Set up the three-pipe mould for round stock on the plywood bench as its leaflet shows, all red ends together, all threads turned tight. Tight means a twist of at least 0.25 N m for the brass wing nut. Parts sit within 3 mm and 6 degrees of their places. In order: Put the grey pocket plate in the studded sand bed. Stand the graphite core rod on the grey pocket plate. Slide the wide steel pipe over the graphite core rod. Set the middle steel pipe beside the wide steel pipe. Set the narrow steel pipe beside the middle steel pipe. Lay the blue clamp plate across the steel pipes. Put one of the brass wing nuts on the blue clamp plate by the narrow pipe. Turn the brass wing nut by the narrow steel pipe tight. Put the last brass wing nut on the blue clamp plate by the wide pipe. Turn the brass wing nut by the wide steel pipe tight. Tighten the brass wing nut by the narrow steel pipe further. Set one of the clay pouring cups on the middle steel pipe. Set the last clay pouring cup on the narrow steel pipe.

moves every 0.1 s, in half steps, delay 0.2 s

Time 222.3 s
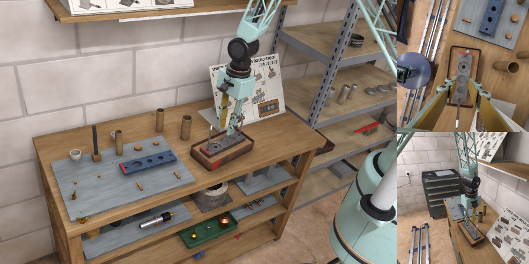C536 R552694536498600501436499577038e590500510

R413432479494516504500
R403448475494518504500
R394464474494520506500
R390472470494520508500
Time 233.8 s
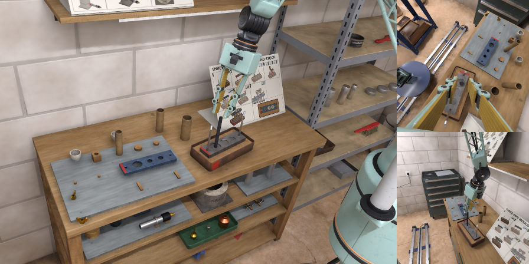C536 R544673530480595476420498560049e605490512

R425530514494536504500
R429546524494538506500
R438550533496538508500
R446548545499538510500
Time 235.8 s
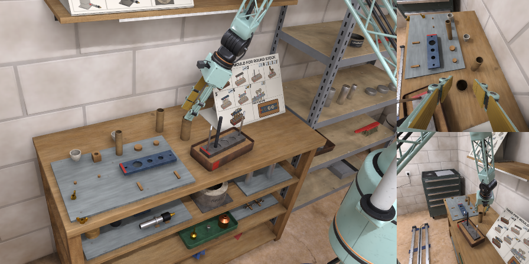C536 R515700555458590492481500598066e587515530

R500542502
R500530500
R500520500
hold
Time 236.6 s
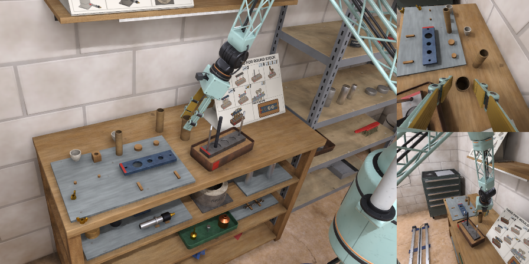C536 R516710555457590492481499598066e583523534

R500500500500500500460
hold
R500500500500500500460
R500500500500500500460
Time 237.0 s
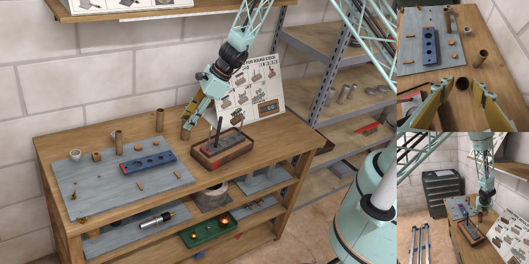C536 R515710555457590492481499598044e583523534

R500500502500500500490
R500500502500500500490
R500500500500500500490
hold
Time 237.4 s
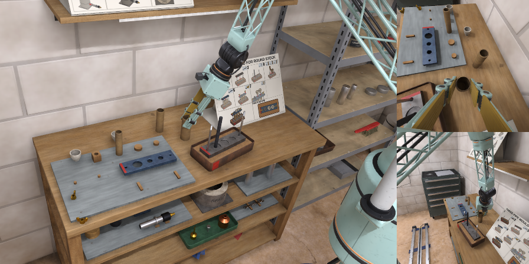C536 R515710556457590492481500598041e583523534

hold
R500500500
hold
hold
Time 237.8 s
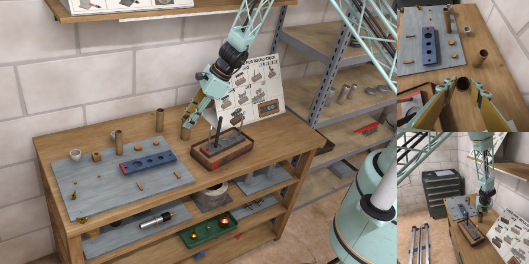C536 R515710556457590493481499598041e583523534

R500484500
R500464500
R506438496500498500500
R511418489500494500500
R525404479498488500500
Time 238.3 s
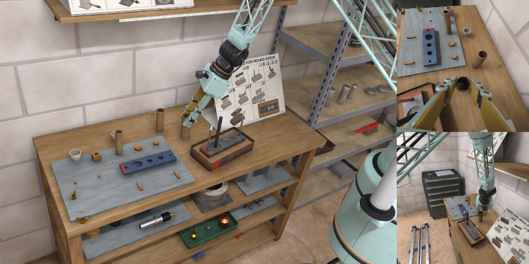C536 R516705555457590492481499598041e586518531

R536400470498482500500
R544406464498478500500
R550410457498476498500
R552412453498474498500
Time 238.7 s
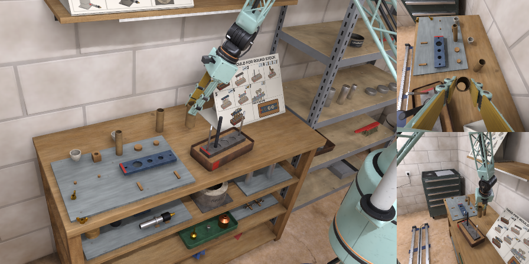C536 R521685551457590489472498596041e598502523

R555414451498472498500
R557414451496470498500
R557416451496470498500
R559416451496470498500
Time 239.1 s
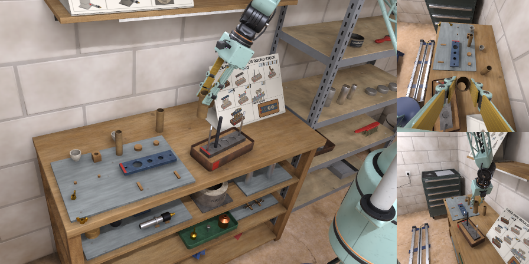C536 R532667541460590482455498589041e612488513

R557430451498470498500
R544482462498476498500
R525540477496486498500
R508576492
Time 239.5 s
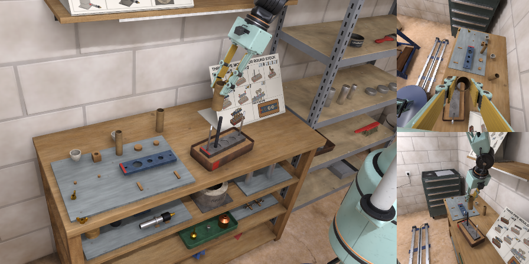C536 R545651531465590475438497579041e622479505

R504580498
R502578500
R500580500502500500500
R502580500
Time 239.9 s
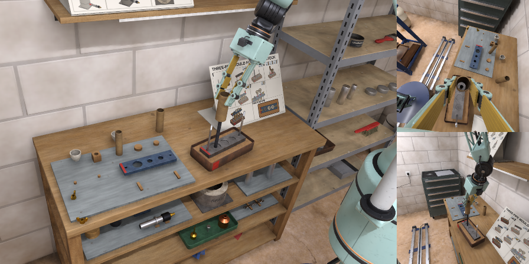C536 R546666529467590471435500576041e613488515

R502578500
R502572500
R502564500
R502546500
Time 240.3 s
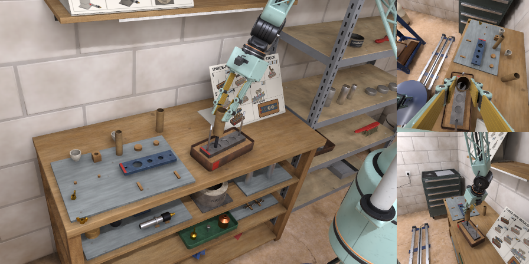C536 R546684529467590471435500576041e603499525

R502528500
R502510500
hold
R500498500
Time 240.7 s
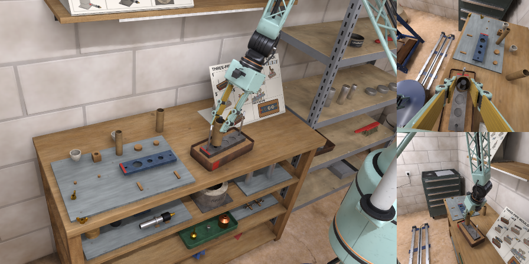C536 R547693529467590471435500576041e600504528

hold
hold
R502502500
R502508500
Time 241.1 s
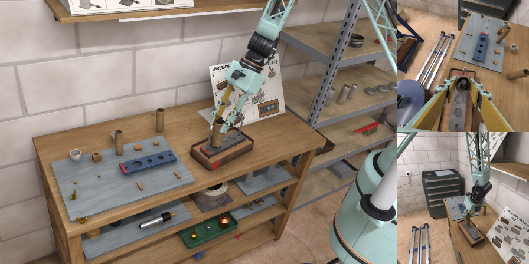C536 R546693529467590472435500576041e599504528

R500514500502500502500
R500514500
R502512500500500500500
R502510500
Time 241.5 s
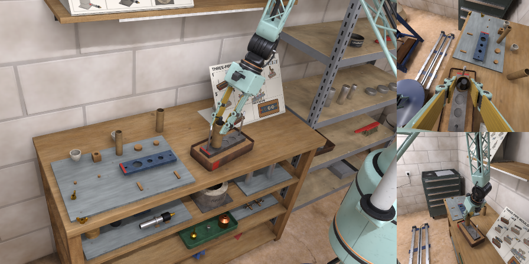C536 R546695529466590473435499576041e598506529

hold
hold
hold
R500502500500500500513
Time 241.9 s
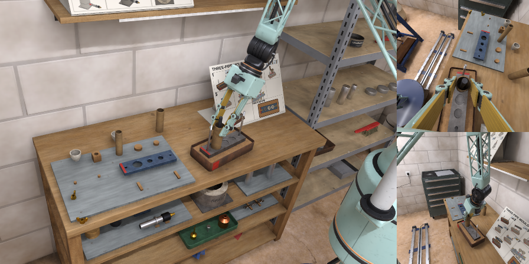C536 R547697529466590472435499576041e597507530

hold
hold
hold
hold
hold
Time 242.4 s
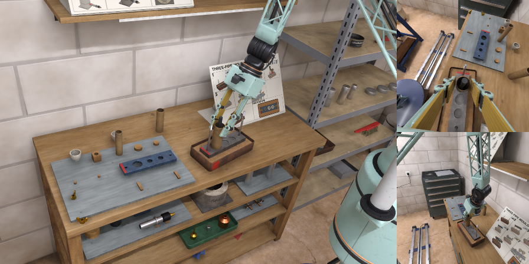C536 R547697529466590472435499576055e597508531

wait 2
R500482500
R498462500500500500503
R498436498
R490424495502496498500
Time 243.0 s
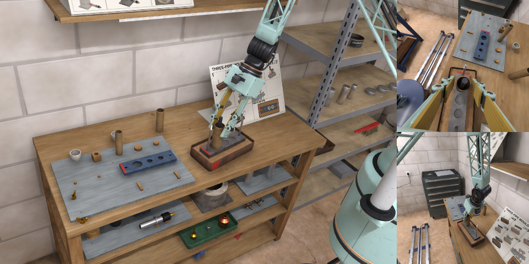C536 R547695529466590472435499576055e599504528

R463428484508488492500
R434448474511478485500
R412478469515474483500
R406500467519472483500
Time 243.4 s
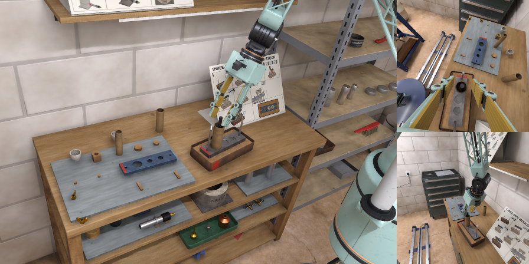C536 R542680527470592474431498572058e601494515

R404512465519470485500
R404520467521470485500
R411520479523472489500
R415520489524472491500
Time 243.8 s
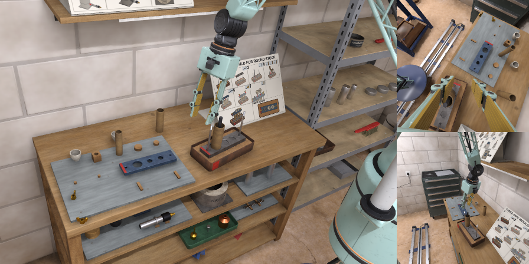C536 R522680520488598481417500556058e585499501

R424520502524470493500
R433522516524470493500
R442520531526472495500
R448520547528472496500
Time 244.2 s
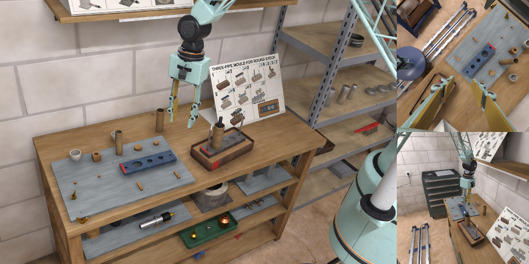C536 R505684519499600496407501536058e571508493

R457522560528470496500
R464522574528470498500
R471522588528470500500
R477520595530472500500
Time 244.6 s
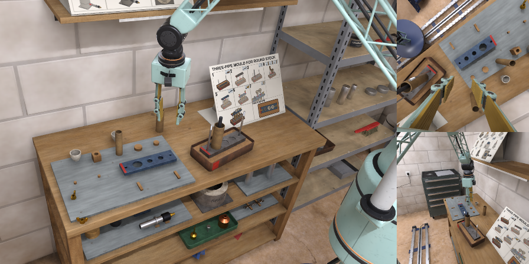C536 R494688530503599513401501515058e563516492

R481520597530472502500
R481518593528472504500
R484514581524476505500
R488512567520482503500
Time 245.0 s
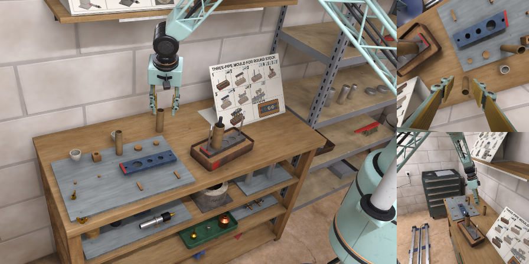C536 R489693550499595531400501495058e560522496

R493510546516486503500
R498506530512490503500
R499502516
hold
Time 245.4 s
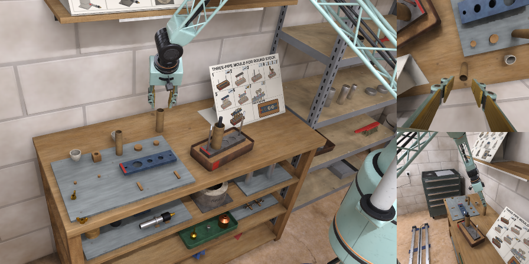C536 R486695562493591541402500482058e559525499

hold
hold
R502514500502500500500
R502526500
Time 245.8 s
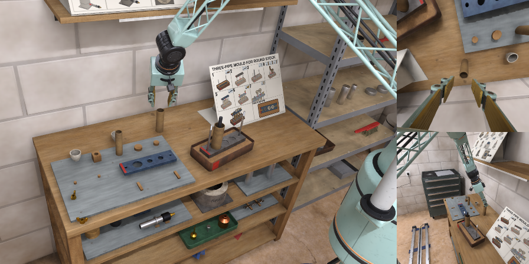C536 R486695563492590542402500481058e559525499

R500542500
R500550500
R500552500
R500544500
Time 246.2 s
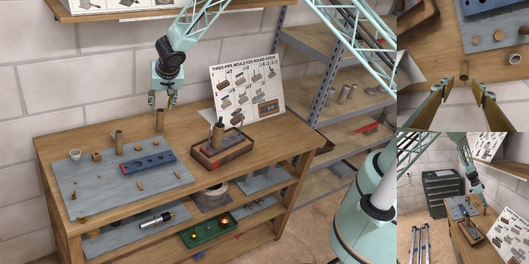C536 R486701563492590543402500481058e556530500

R500530500
R500518500
R500508500
hold
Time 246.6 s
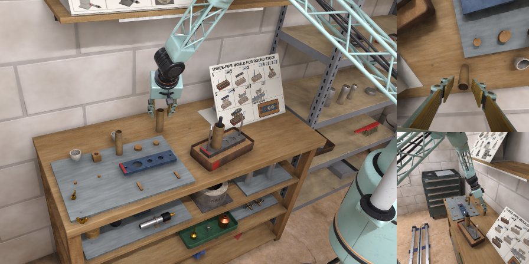C536 R486710563492590543402500481058e553535501

R500500500
R500500500500500500460
R500502500500500500460
R500500500500500500460
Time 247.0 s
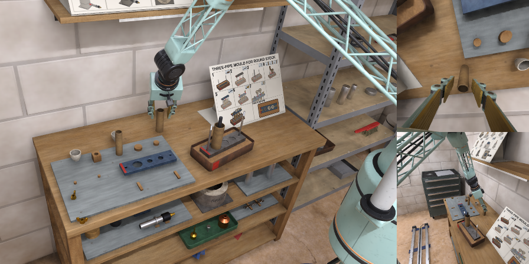C536 R486710563492590543402500481056e553535502

R500500500500500500460
R502500500500500500467
hold
R500500500
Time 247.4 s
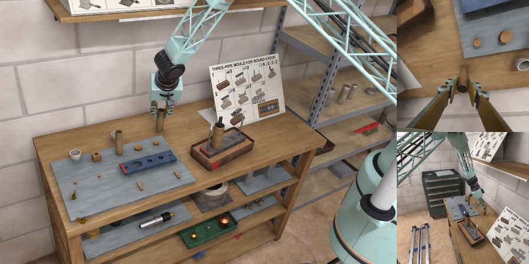C536 R486710563492590543402500481033e553535502

hold
hold
R500484500
R504466500502502500500
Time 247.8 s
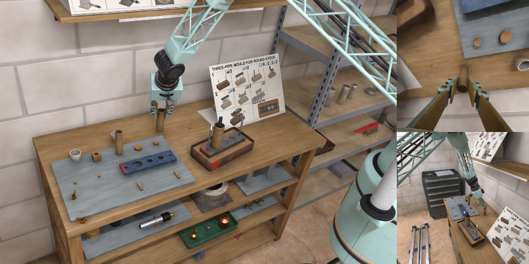C536 R486710563492590543402500481033e552535502

R524452495500510500500
R548448491500520500500
R571456488500528500500
R587466485500536498500
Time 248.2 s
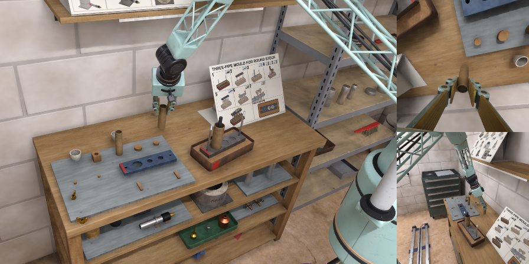C536 R491702563494590544401499488033e557528499

R595474485500540496500
R595474485500540496500
R595474485498540496500
R593474485498540496500
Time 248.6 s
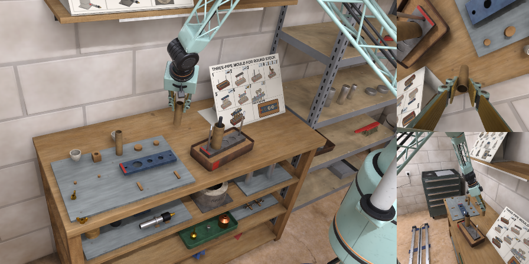C536 R510696559505589544401498514033e563519497

R595474483498540494500
R593474479500540494500
R591476477500540496500
R591474471500540496500
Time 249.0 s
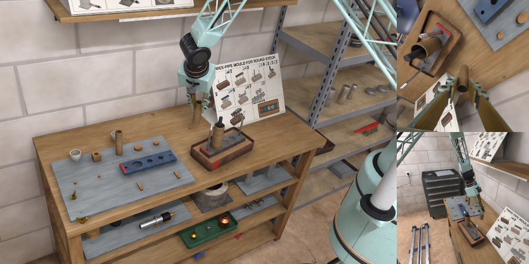C536 R530690556517590541409499541033e569512497

R588474461498540496500
R579476450498540496500
R565484434498536496500
R550498425498532496500
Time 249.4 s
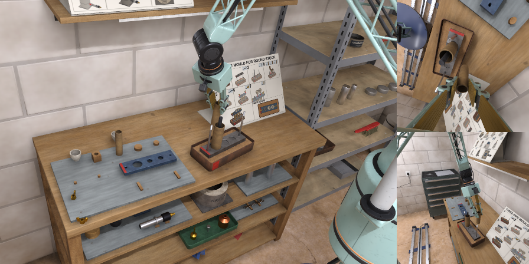C536 R548685548527590534423498564033e575505495

R529522444498522496500
R513544473
R504546494
R500530498498502500500
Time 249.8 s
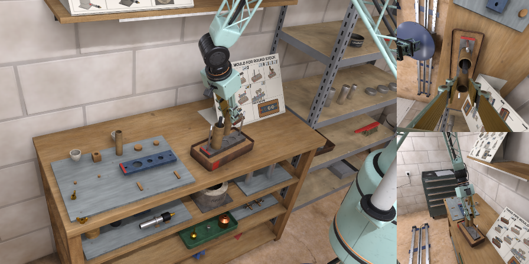C536 R555689536533590530434500575033e573506492

R500512500
hold
hold
hold
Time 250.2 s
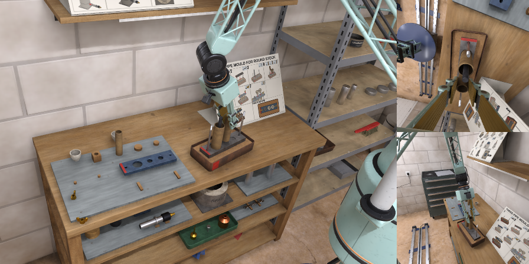C536 R555693536533590529435500576033e570509494

R496504500
R494510500
R496514500
R498514498
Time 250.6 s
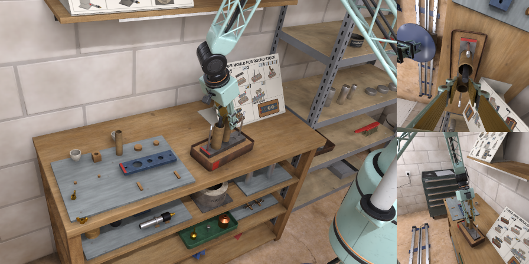C536 R555694537533590528435500576033e570510494

R500512498
R500510500
hold
hold
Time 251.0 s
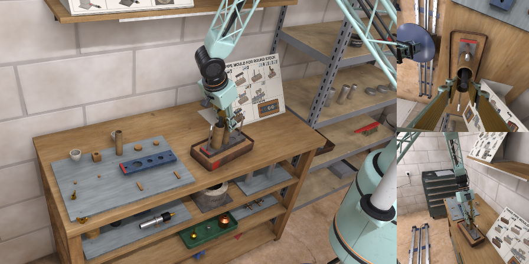C536 R555697536534590529435500576033e568512494

hold
R500500500500500500513
hold
hold
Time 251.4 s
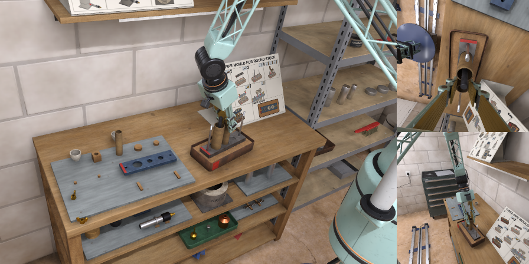C536 R554698536534590528435501576033e568512495

hold
hold
hold
hold
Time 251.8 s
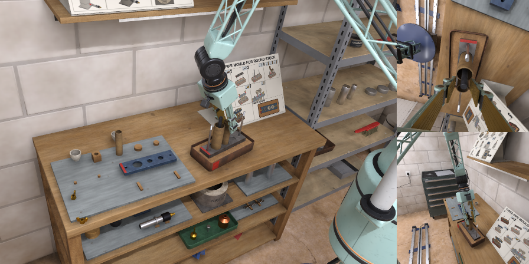C536 R554697536534590528435501576046e568512495

hold
R500484500
R500466500500500500505
R500440498
R496424494
R477420479496506504500
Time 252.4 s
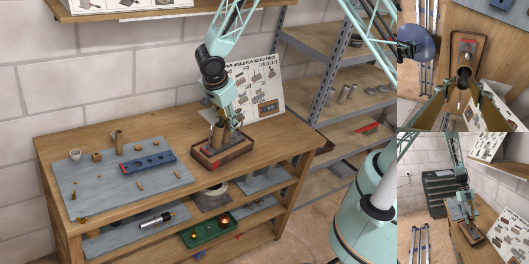C536 R554692536534590528435500576046e572507493

R456432462492512508500
R435466447491516511500
R419498440489520513500
R405518449487522517500
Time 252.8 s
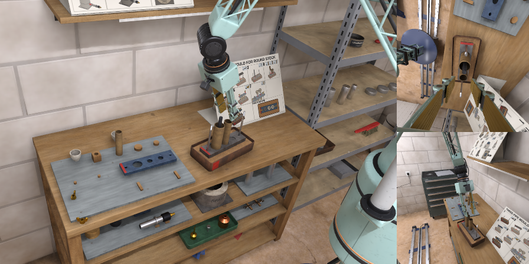C536 R548677531530592524439499579051e579498487

R396520466485524519500
R393520478485524523500
R391520484485524525500
R391520486487524525500
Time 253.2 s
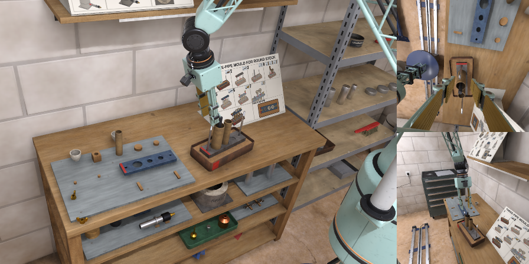C536 R528679521523596513452500588051e573503486

R391520490489524527500
R391522492491524527500
R390518494492524529500
R390518494492522529500
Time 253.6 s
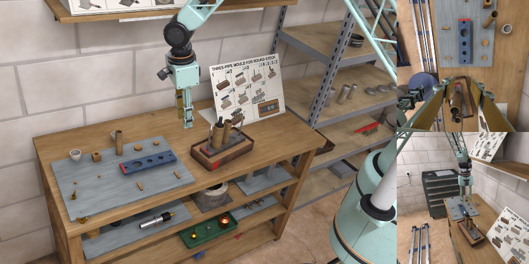C536 R505684518510599503468500595051e568510489

R390520496494522528500
R390520496496524530500
R390520496498524530500
R396516498500522528500
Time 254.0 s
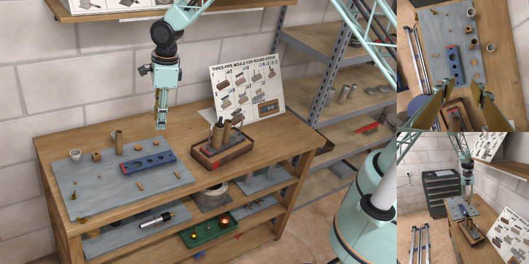C536 R482687517494600499485500599051e562517490

R400516497499520526500
R416514497499518524500
R432512496501514520500
R452508497501510516500
